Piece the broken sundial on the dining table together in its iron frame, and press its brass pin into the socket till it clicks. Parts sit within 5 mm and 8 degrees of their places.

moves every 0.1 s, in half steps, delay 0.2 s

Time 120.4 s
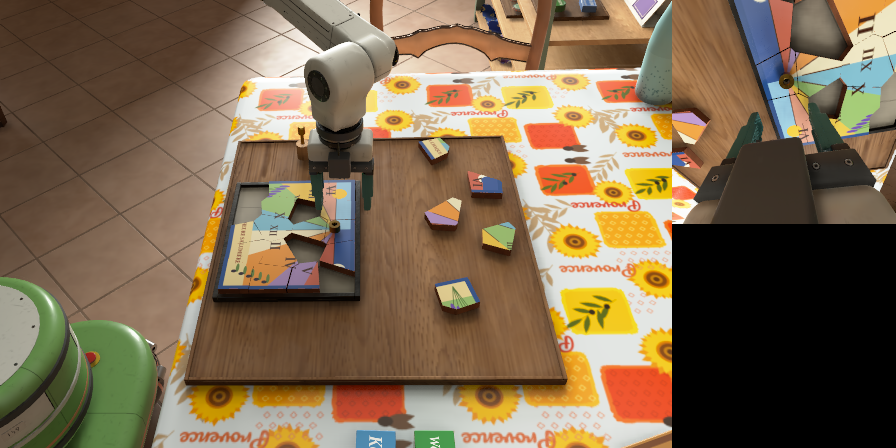C543 R497680459500600500400500507067e448597523

R606498494500514500500e569488453
R606500494500514500500e564492450
R593502495500512498500
R579504496500510498500
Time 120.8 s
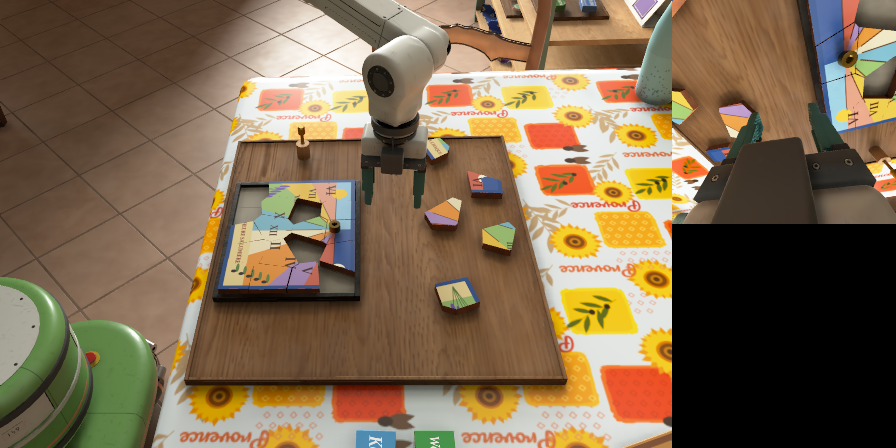C543 R518678458499600500401499517067e461594515

R558506498500508498500
R539510498
R521514498500502498500
R506514499
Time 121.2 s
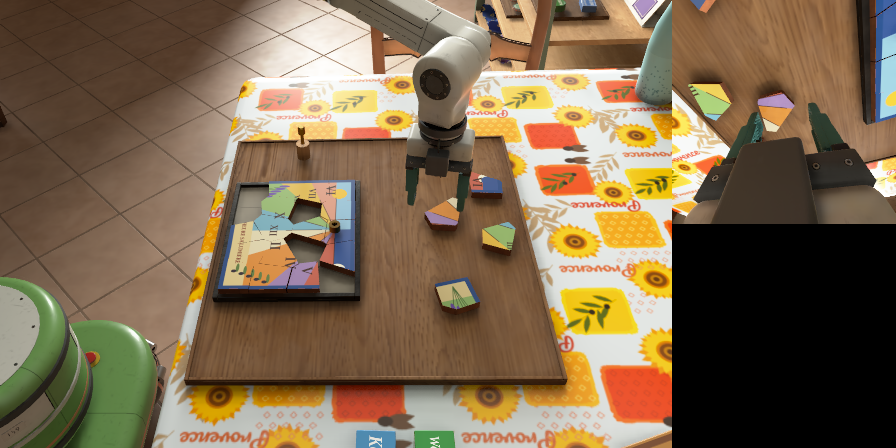C543 R533679457500600500403500524067e471594505

R500508502500500500500
hold
R500500500
hold
